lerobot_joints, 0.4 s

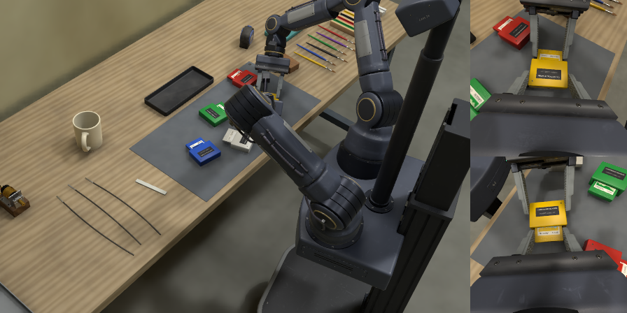R joints 34 36 15 90 9 74 52, 430 -255 21, -19 68 -71, 96 27 0, 56. L joints -14 54 28 108 54 -5 74, 412 -192 23, 20 -73 -65, -96 -26 0, 78. Torso joints 458. Base. Camera -41 1227 1340, 25 -64 -73, -91 -42 6
{"right_j1.pos": 34.5, "right_j2.pos": 36.4, "right_j3.pos": 15.0, "right_j4.pos": 90.2, "right_j5.pos": 9.1, "right_j6.pos": 73.9, "right_j7.pos": 51.7, "right_grip.pos": 51, "left_j1.pos": -13.7, "left_j2.pos": 53.6, "left_j3.pos": 28.4, "left_j4.pos": 108.1, "left_j5.pos": 54.3, "left_j6.pos": -4.5, "left_j7.pos": 74.4, "left_grip.pos": 71, "t1.pos": 457.7, "forward.pos": 0.0, "left.pos": 0.0, "turn_left.pos": 0.0}

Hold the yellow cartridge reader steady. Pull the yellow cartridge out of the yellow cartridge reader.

{"right_j1.pos": 35.3, "right_j2.pos": 37.1, "right_j3.pos": 14.6, "right_j4.pos": 87.7, "right_j5.pos": 8.8, "right_j6.pos": 76.0, "right_j7.pos": 50.9, "right_grip.pos": 42, "left_j1.pos": -13.6, "left_j2.pos": 53.7, "left_j3.pos": 28.6, "left_j4.pos": 108.1, "left_j5.pos": 54.3, "left_j6.pos": -4.8, "left_j7.pos": 74.5, "left_grip.pos": 62, "t1.pos": 457.7, "forward.pos": 0.1, "left.pos": 0.0, "turn_left.pos": 0.0}
